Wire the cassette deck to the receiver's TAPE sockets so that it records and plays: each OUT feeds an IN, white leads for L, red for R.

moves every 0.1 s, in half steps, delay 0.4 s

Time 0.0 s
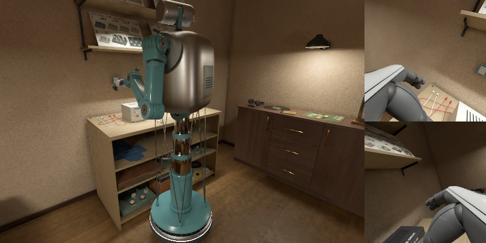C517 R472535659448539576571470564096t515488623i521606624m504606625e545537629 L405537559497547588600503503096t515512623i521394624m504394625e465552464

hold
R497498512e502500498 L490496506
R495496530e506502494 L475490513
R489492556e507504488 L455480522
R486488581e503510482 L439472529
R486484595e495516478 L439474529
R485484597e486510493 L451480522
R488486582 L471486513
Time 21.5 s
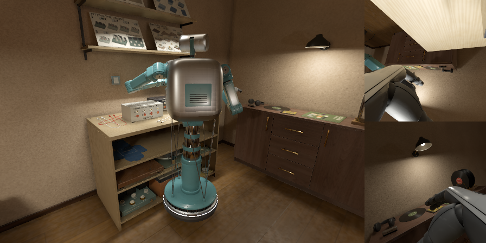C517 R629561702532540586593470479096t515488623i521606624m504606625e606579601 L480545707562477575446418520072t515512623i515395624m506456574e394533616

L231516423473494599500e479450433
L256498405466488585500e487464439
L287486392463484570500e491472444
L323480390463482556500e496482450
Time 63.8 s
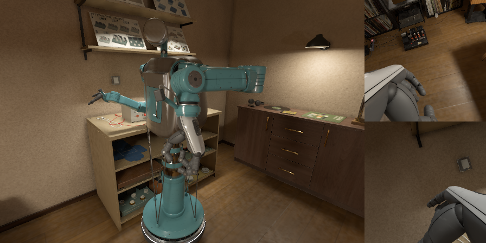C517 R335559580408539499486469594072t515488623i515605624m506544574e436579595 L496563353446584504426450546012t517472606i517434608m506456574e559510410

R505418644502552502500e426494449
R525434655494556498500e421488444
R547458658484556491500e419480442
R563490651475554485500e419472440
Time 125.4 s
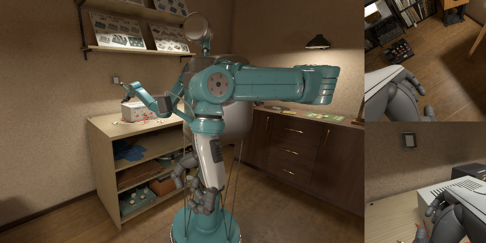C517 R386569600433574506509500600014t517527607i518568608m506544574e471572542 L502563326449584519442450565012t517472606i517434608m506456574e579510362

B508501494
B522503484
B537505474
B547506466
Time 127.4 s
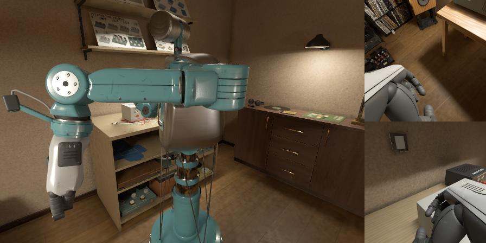C517 R374568615435574517526500596014t517527607i518568608m506544574e448572542 L440563324454584528455450574012t517472606i517434608m506456574e522510346

R467562480497490478500
R467562480495490478500
R467560480495492478500
R467560480497492476500
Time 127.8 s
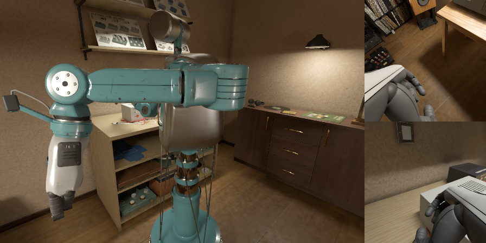C517 R370578611445582513522499597014t517527607i518568608m506544574e446570543 L440563324454584528455450574012t517472606i517434608m506456574e522510346

R467562478497492476500
R467562478495492478500
R465562480495492478500
R467560482497492480500
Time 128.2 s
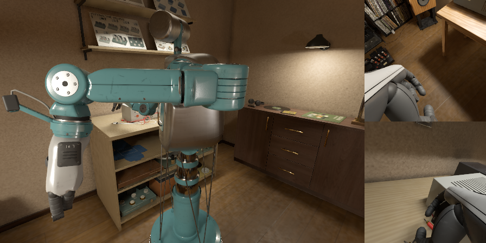C517 R363592607459591508516499599014t517527607i518568608m506544574e442567544 L440563324454584528455450574012t517472606i517434608m506456574e522510345

R477552485497494484500
R486542489498496490500
R494534496498498496500
R498530498
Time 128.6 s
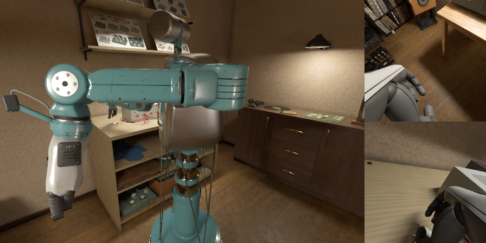C517 R357606603475597503510499599014t517527607i518567608m506544574e434560547 L440563324454584528455450574012t517472606i517434608m506456574e522510345

R508522496
R516514493
R517506485
R511502478
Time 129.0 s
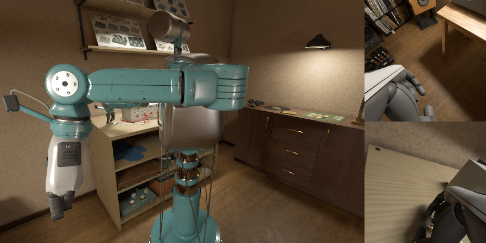C517 R355614601479598502508500600014t517527607i518567608m506544574e431556550 L440563324454584528455450574012t517472606i517434608m506456574e522510345

R505500474
R501500474
R497498474
R497494476
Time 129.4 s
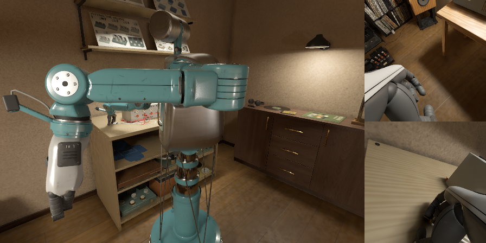C517 R358615599479598502508500600014t517527607i518568608m506544574e434559548 L440563324454584528455450574012t517472606i517434608m506456574e522510345

R501478488
R506460500500498502500
R522444507502498510500
R542434506501500520500
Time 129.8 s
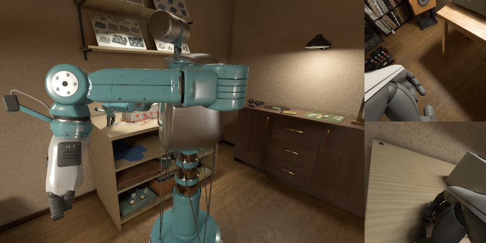C517 R358615593479598502508500600014t517527607i518567608m506544574e435561544 L440563324454584528455450574012t517472606i517434608m506456574e522510345

R558424503501500528500e565552473
R568416505503500532500e575552487
R572412503504502534500e576548500
R570414501502500534500e570538501
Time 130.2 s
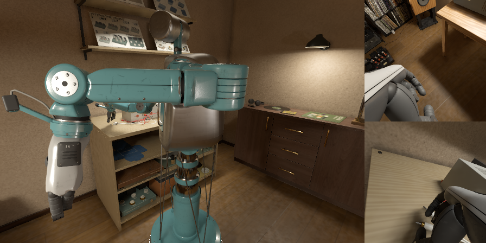C517 R361605593474596502507500600014t517527607i518567608m506544574e438564541 L440563324454584528455450574012t517472606i517434608m506456574e522510345

R566416503502500534500e567532515
R562422503503500530500e557524517
R548440502501500524500
R532460501501500516500
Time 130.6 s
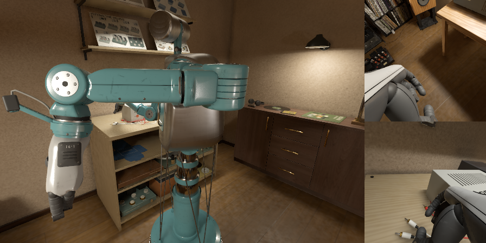C517 R376585594449586504508500600014t517527607i518567608m506544574e457577537 L440563324454584528455450574012t517472606i517434608m506456574e522510345

R514482501500500508500
R504494500
hold
hold
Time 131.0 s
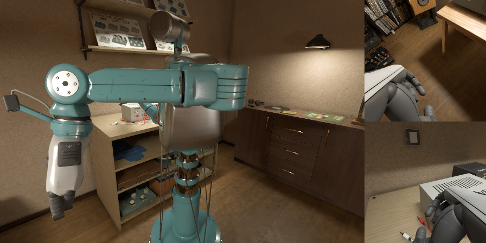C517 R385572595435576505508500600014t517527607i518567608m506544574e465580539 L440563324454584528455450574012t517472606i517434608m506456574e522510346

R490512506498502500500
R477526513494506500500
R469538519490508500500
R463546520488510501500
R461548522488510501500
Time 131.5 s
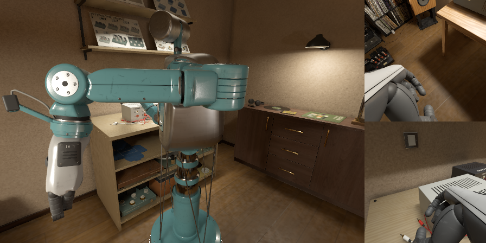C517 R386571595433574505508501600014t517527607i518567608m506544574e466581539 L440563324454584528455450574012t517472606i517434608m506456574e522510346

R459548522488510501500
R459548524486510501500
R461550524486510499500
R461550522488510499500
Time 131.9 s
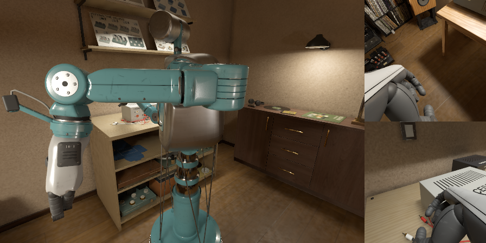C517 R380578598433574504513507599014t517527607i518567608m506544574e462580539 L440563324454584528455450574012t517472606i517434608m506456574e522510345

R463552520490510502500
R471554517492508502500
R481560513494506500500
R490560506
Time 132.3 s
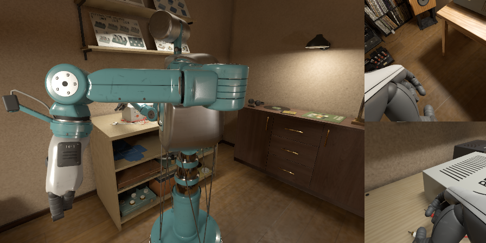C517 R370590603433575501521518596014t517527607i518567608m506544574e454576542 L440563324454584528455450574012t517472606i517434608m506456574e522510345

R496556502
R500544500500500500500
R502530500
R502522500
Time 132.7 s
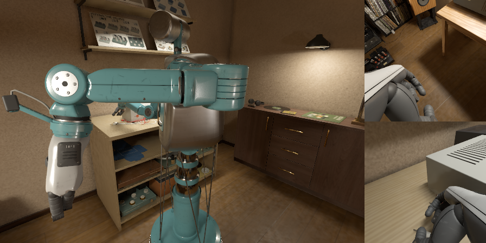C517 R364602607433574500526523594014t517527607i518567608m506544574e451574544 L440563324454584528455450574012t517472606i517434608m506456574e522510345

R500520500
R500520500
R500516500
R500510500
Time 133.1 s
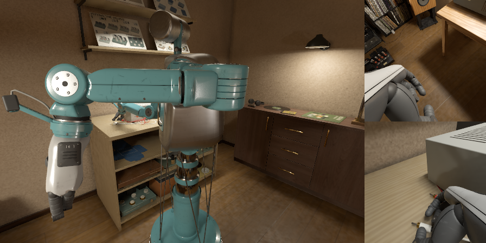C517 R364611607433574500526524594014t517527607i518567608m506544574e452575545 L440563324454584528455450574012t517472606i517434608m506456574e522510345

hold
hold
Rt500501500i500497500
Rt500503500i500495500
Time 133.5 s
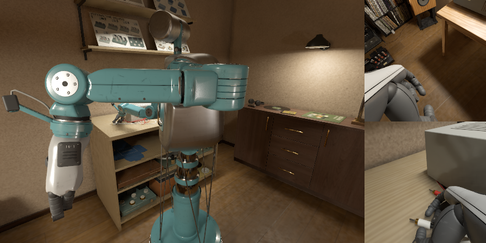C517 R364614607433574500526524594014t517527607i518567608m506544574e453575545 L440563324454584528455450574012t517472606i517434608m506456574e522510345

R500504500t500503500
Rt500504500i500495500
Ri500495500
Rt500503500i500495500
Rt500503500i500495500
Ri501495500
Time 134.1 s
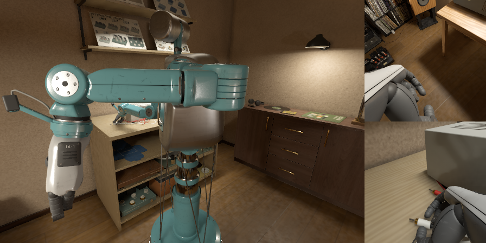C517 R364615607433574500526523594010t517529607i518564608m506544574e453575545 L440563324454584528455450574012t517472606i517434608m506456574e522510345

Rt501503500i501495500
Rt501503500i501495500
Rt501504497i501495497m500500499
Rt501511493i502490493m501500497
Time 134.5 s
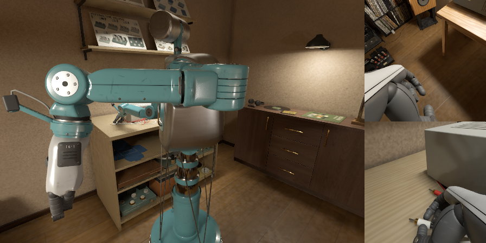C517 R364615607433574500526523594004t517532607i518559608m506544574e453575545 L440563324454584528455450574012t517472606i517434608m506456574e522510345

Rt501514491i502488490
Rt501515491i502487490m500500497
Rt501516491i501486490m500500497
Rm500500497
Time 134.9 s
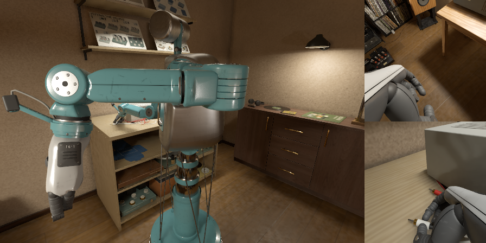C517 R365615607433575500526523594002t518533608i519556609m506544574e453575545 L440563324454584528455450574012t517472606i517434608m506456574e522510345

R498502500t501512493i501489493m500500497
Rt501511493i501490494m500500497
R500502500t501512492i501490493m500500497
Rt501511493i501490494m500500497
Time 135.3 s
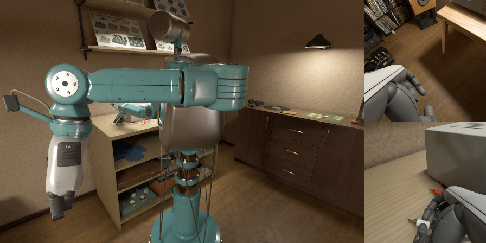C517 R365615607433575500526523594002t518533607i520556608m506544571e453575545 L440563324454584528455450574012t517472606i517434608m506456574e522510345

Rt501512493m500500497
Rt501513491i502488492m500500497
Rt501512493i501489493m500501498
Rt500508495i499493495m500501498
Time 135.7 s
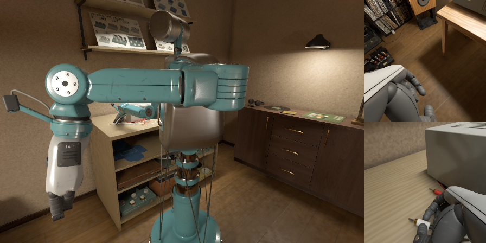C517 R364615607433574500526523594002t518533607i519556608m506544567e453575545 L440563324454584528455450574012t517472606i517434608m506456574e522510346

Rt500506496i497494496
Rt501506496
hold
Rt501508495i502492495
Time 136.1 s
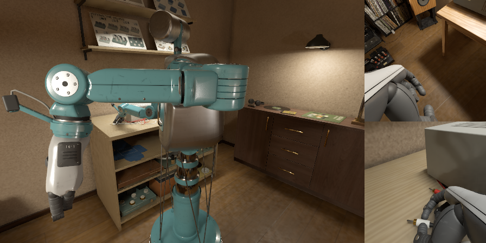C517 R364615607433574500526524594001t518534607i523556608m506544563e453575545 L440563324454584528455450574012t517472606i517434608m506456574e522510345

Rt501509495i502490494
R500498498t501512493i503488492
R500484500t501513492i503487491
R500468500i503487492
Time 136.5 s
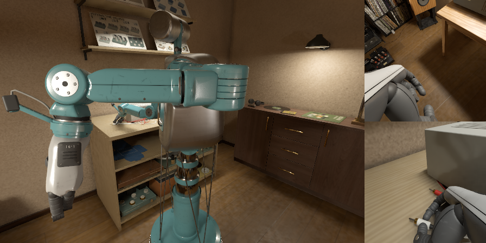C517 R364615607433574500526523594002t518534606i518557608m506545562e453575545 L440563324454584528455450574012t517472606i517434608m506456574e522510345

R500460500t501509495i502491494
R502454498t500506497i501493496
R504446498
R508432498
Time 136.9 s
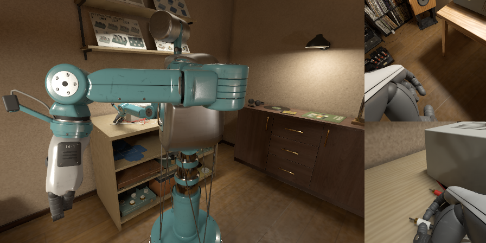C517 R365614607433575500526524594002t518534606i518557608m506545562e453575545 L440563324454584528455450574012t517472606i517434608m506456574e522510345

R514414497
R518400497t500507496
R518394495t501509495i502491494
R516396497t501510494i503489493
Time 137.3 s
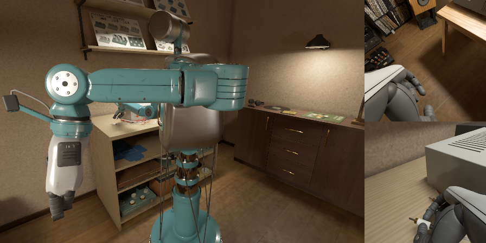C517 R365602606433574500526524594002t518534607i518557608m506545562e452574544 L440563324454584528455450574012t517472606i517434608m506456574e522510345

R516400497t501512493i503488492
R514412497t501513492i501487491
R510436496t501514493i498488493
R506464498i502490495
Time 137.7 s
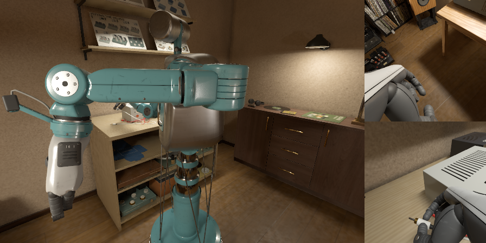C517 R368583606433574500526524594002t518534607i518557608m506545562e449573544 L440563324454584528455450574012t517472606i517434608m506456574e522510345

R498510500
R496522502t502512493i502488493
Rt502513493
hold
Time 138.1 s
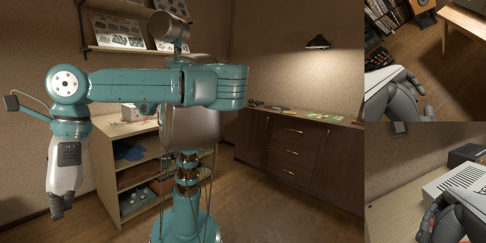C517 R372564605433574500526524594000t518540604i520550605m506545562e443568546 L440563324454584528455450574012t517472606i517434608m506456574e522510346

Rt502514492i503487492
R500504498m500500501
R494518496500494502500t502510495i502492495m500500502
R488536491500486502500t501503498i500501499m500499507
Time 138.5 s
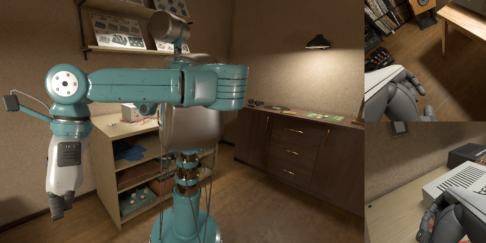C517 R371567605433574500526524594000t518540605i520550606m506545562e444569545 L440563324454584528455450574012t517472606i517434608m506456574e522510345

R485552487500480502500t500495501i499509501m500497508
R483564485500476502500t500498501i499506501m500499509
R481566485500474502500t500492502i499509501
R479566485500476502500t500497501i499504501m500501504e520512491
R479566485500476504500t500492500i499508500e496500460
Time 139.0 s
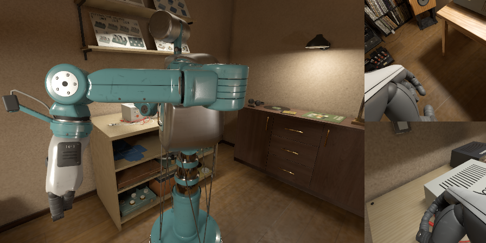C517 R370570604433574497522524595000t518540605i519550607m506544564e446570545 L440563324454584528455450574012t517472606i517434608m506456574e522510345

R481568485500476504500t500497499i499503500e473486435
R485568487500480502500t500493501i499506500e463476434
R488570489500486500500t500496500e464472446
R492570494502492500500e474478463
